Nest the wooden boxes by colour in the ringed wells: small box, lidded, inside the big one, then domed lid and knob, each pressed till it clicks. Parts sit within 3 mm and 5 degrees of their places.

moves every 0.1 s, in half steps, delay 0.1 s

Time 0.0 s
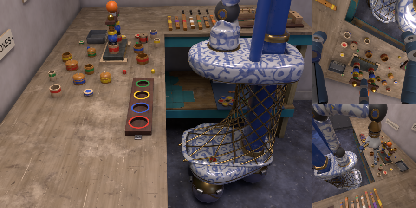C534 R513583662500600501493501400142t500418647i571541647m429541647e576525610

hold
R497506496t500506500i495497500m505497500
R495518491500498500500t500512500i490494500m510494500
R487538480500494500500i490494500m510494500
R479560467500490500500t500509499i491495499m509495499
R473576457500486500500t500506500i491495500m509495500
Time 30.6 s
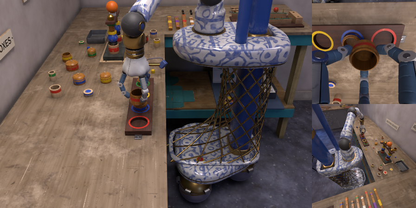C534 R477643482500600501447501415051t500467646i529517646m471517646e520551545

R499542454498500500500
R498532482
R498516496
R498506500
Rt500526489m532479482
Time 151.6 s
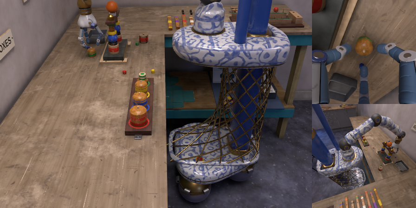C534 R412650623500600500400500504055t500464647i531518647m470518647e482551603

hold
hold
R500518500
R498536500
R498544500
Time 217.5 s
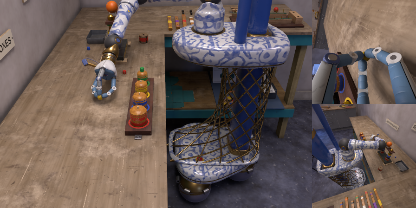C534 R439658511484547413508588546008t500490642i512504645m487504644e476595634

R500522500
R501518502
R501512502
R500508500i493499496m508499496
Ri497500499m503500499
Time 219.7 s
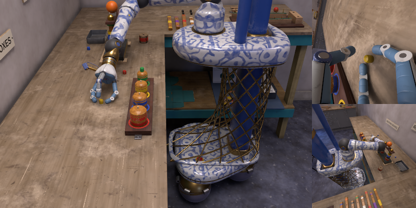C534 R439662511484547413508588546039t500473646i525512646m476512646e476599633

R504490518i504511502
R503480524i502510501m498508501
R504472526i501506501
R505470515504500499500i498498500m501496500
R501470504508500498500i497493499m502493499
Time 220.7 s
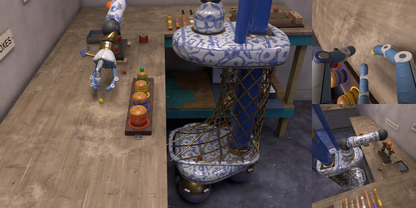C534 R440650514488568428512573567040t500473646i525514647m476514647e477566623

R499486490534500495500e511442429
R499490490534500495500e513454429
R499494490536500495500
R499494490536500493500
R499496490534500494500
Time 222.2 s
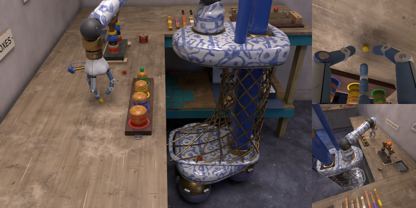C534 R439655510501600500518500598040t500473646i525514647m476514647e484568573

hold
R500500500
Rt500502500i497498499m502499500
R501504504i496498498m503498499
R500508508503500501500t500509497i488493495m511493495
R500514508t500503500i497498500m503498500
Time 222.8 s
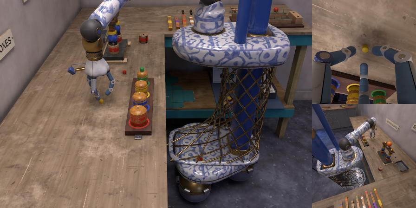C534 R439656510500600500518500598035t500474646i522513646m478513646e484568573

R503522501t500507498i493496498m508496497
R500528500t500498502i503502503m497502503
R500530500t500504499i495497499m505498499
R500524500t500497501i503502502m496502502
R500514500t500498501
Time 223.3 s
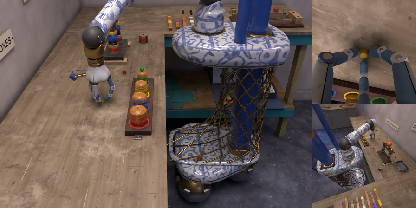C534 R439663511500600501518499598022t500480645i516509645m484509645e483572573

R500506500
Rm498501501
Rt500504501i496498501m504498501
Rt500510501i492495501m509495501
Rt500504499i494496498m506497498
Rt500514494i483490491m517490491
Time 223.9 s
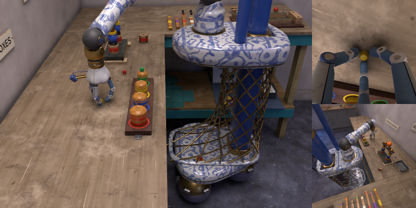C534 R439663511500600501518499598017t500484647i514508647m485509647e483572573

Rt500520488i475485482m525486482
Rt500521489i475486483m525486483
R503494503500498500500
R509482503500492500500
R522470504500484500500
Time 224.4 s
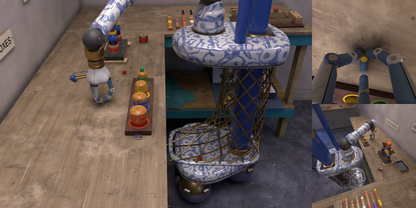C534 R440664511500600501517499599010t500488645i511506645m488507645e483572573

R535460506499476498500
R544456507499468498500
R549458508500464500500
R549462508500464500500
R549462510502464499500
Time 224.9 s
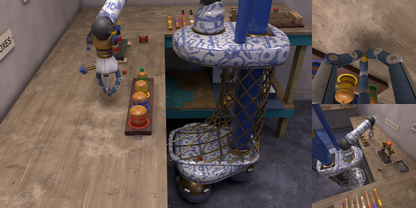C534 R449653512499600500492500600010t500488645i511506645m488507645e484560579

R549464508501464497500
R549468508499466498500e514462517
R549470508499464498500
R549470508501464497500
R549472508502464499500
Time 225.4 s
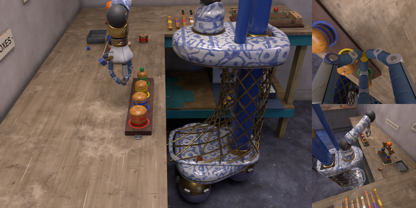C534 R463644514499600500459500591010t500488645i511506645m488507645e488548584

R549476508500466500500
R547482508499468498500
R542490508499468498500
R535500506501474497500
R522510504502484499500
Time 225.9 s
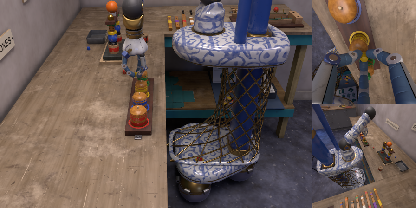C534 R476638516499600500431500572010t500488645i511506645m488507645e490542589

R511512501500492500500
hold
hold
Ri475487483
hold
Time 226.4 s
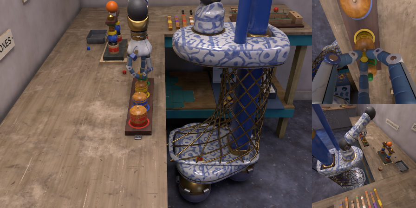C534 R479640517500600500426500567010t500488645i511506645m488507645e490542589

hold
R497502497
R496506495
R499510496
R500512500
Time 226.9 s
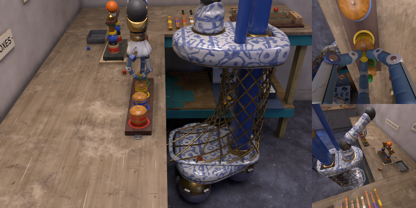C534 R479641516500600500426500567010t500488645i511507645m488507645e490543588

R501512502
R500514500
R500514500
R500516500
R501520502
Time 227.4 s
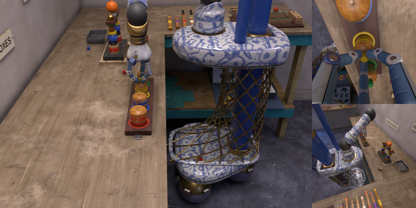C534 R479644516500600500426500567010t500488645i511507645m488507645e489545587

R501522502
R501526502
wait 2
R500520500
R500508500
R501498502
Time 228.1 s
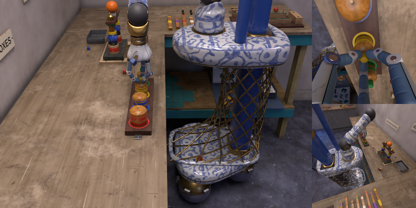C534 R479645516499600500426499567010t500488645i511506645m488506645e489545587

R501488502
R501486502
R500490500
Ri476486482
hold
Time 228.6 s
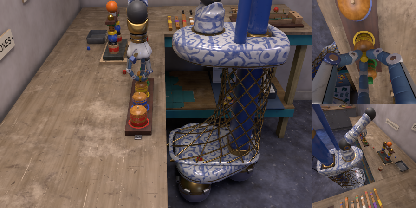C534 R479642516500600500426500567010t500488645i511507645m487506645e490544588

hold
R500498500
R500494500
R500490500
R500490500
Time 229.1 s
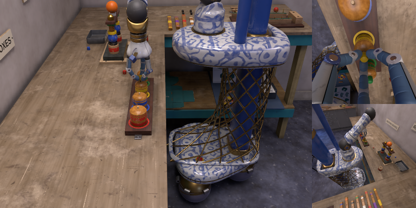C534 R479641516500600500426500567010t500488645i511506645m488506645e490543588

R500492500
R500494500
hold
hold
hold
R500508500
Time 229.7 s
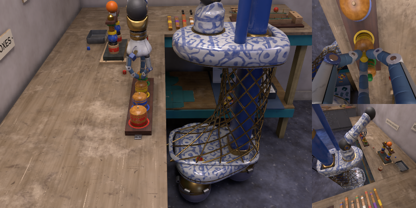C534 R479640516500600500426500567010t500488645i511506645m488506645e490543588

R500514500
R500516500
R500514500
R500510500
R500508500
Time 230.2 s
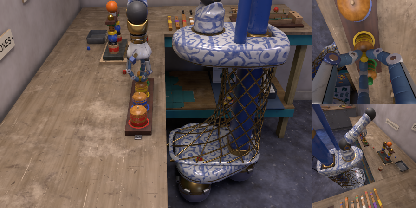C534 R478643516500600500426500567010t500488645i511506645m488506645e489544587

hold
hold
hold
Rt500510495i487492492m514493492
Rt500501500i499500500m501500500
Rt500499500i501500500m499500500
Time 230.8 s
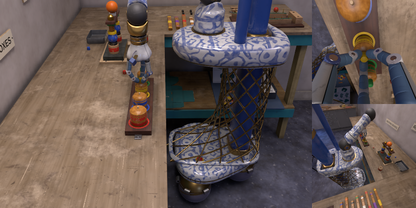C534 R479644516500600500426500567013t500487646i512507646m487507646e489545587

Rt500499500i501501500m499501500
Rt500498499i501501499m499501499
Rt500498499i502501499m498501499
Rt500493500i505503500m495503500
Ri505503501m495503501
Rt500495501m497502501
Rm499501501
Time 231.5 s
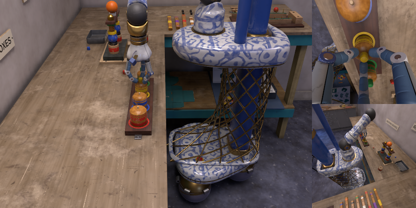C534 R478644516500600500426500567026t500479646i518510646m481510646e489545587

R500494500m500501501
R500482500
R501474502
R500474506
R500484506
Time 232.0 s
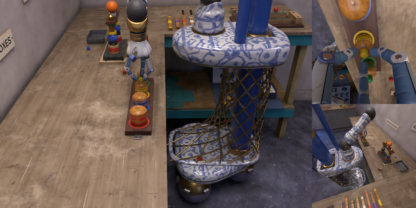C534 R479640516500600500426500567028t500478646i518510646m481511647e490542589

hold
R500498500
Rt500502501i498499501m503498500
Rt500504501i497498501m505497500
Rt500505500i496498500
Rt500506500i495497500m505497500
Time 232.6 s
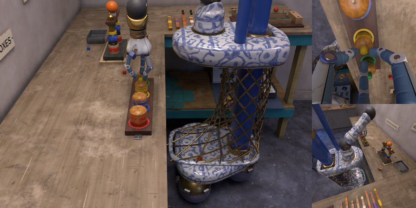C534 R478639517500600500426500567021t500482647i516509647m484509647e490542589

Rt500506500i495497500m505497500
Rt500505500i495497500m505497500
Rt500506500i495497500m505497500
Rt500506500i495497500m505497500
Rt500506500i495497500m505497500
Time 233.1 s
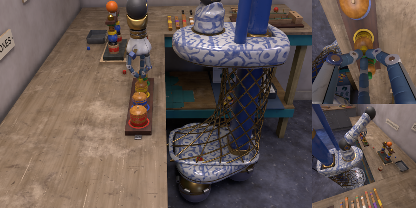C534 R478639517500600500426500567005t500490647i509505647m491505647e490542589

Rt500506499i494497499m506497499
Rt500504498i495497497m505497497
R500504500t500506497i493496496m507496496
R500508500
R500512500t500505498
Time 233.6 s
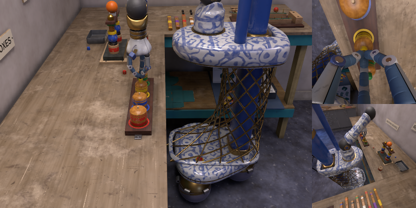C534 R478640516500600500426500567000t500493647i507504647m494504647e490542589

R501516502
R501520502t500507497i492495496m509495495
R501524502
R501524502501500497500m509495495
hold
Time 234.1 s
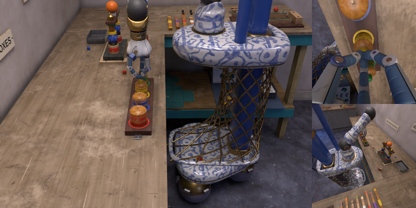C534 R478640516499600499426500567000t500493647i506504646m493504647e490543589

hold
R501506502
R501490502
R501490502t500502498i497498498m504498497
R501492502t500492499i506503499m494503499
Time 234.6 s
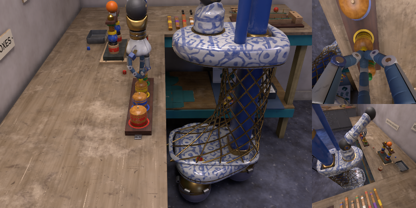C534 R478639517500600500426500567000t500493647i506504647m494504647e490542589

Rt500485499i512507499m488507499
Rt500486500i512507500m488507500
hold
hold
hold
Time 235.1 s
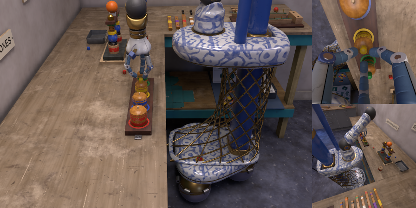C534 R478639517500600500426500567028t500478647i519511646m481511647e490542589

R500502500
R500510500
R500518500
R500522500
R500522500
R500512500
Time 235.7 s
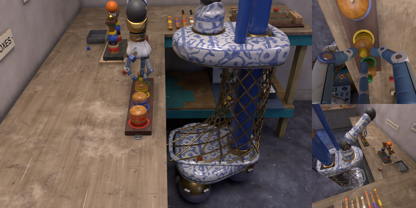C534 R478642517500600500426500567028t500478647i519511646m481511647e489544588

hold
hold
Rt500506500i495497500m505497500
Rt500511500i491495500m509495500
Rt500506498i493496497m507496497
Rt500501500i499499500m501499500
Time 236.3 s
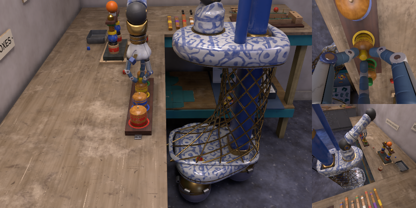C534 R478644517500600500426500567020t500483647i516509647m484509647e489544588

Rt500503499i497498499m503498499
Rt500512495i487493494m513493494
Rt500519491i477487486m523487486
Rt500521488i474485481m526485481
R501496502m525486482
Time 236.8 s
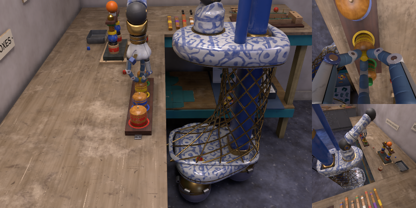C534 R478644517500600500426500567011t500487646i512507646m488507646e489544588

R501488502i475486482
R500486500
hold
R500496500
hold
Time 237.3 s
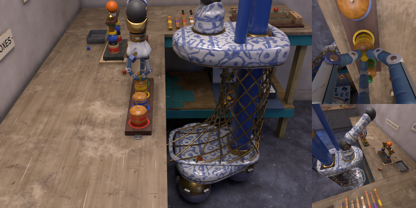C534 R478642517500600500426500567010t500488646i512507646m488506646e489543589

hold
hold
E492497
E471491
E440481
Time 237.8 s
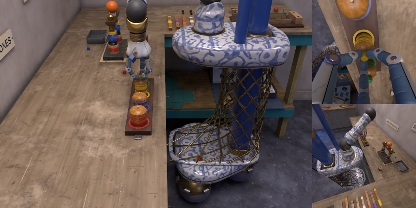C534 R478642517500600500426500567010t500488646i512507646m488506646e489543589

E407471
E380463
E364459
E362458
E372461
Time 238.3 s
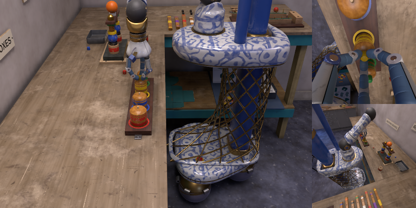C534 R478642517500600500426500567010t500488646i512507646m488506646e489543589

E396468
E429478
hold
hold
hold
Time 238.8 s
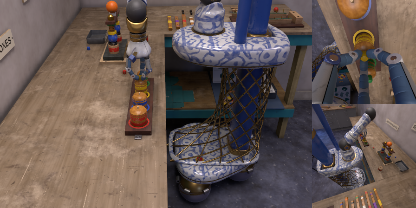C534 R478642517500600500426500567010t500488646i512507646m488506646e489543589

hold
hold
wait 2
R502510498t500519489i474487482m526487482
R502518498t500514492i480490487m520490487
R500512498t500505498i493496497m507496497
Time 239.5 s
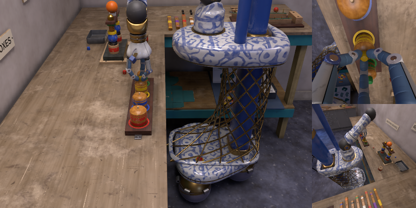C534 R479644516500600500426500567010t500488646i512507646m488507646e489545588

R500504500t500499500i501500500m499500500
Rt500499500
Rt500499500i501501500m499501500
Rt500498500i501501500m498501500
Rt500494500i505503500m495503500
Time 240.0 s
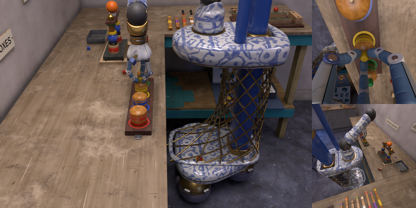C534 R479644516500600500426500567015t500485646i514508646m486507646e489545588

Rt500492500i506504500m494504500
Rt500495500m496503500
Ri502502500
R500496500t500498500i502501500m498501500
R500482500
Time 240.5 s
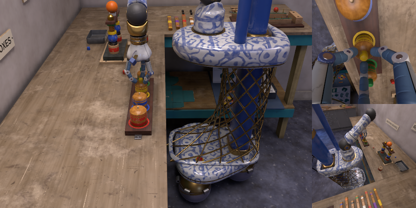C534 R479644516500600500426500567029t500478646i520511646m481511646e489545588

R497466503
R488448518
R475438538500498500500
R460446561500496500500t500504498i495497498m505497498
R446464578500496500500t500501500i499500500m501500500
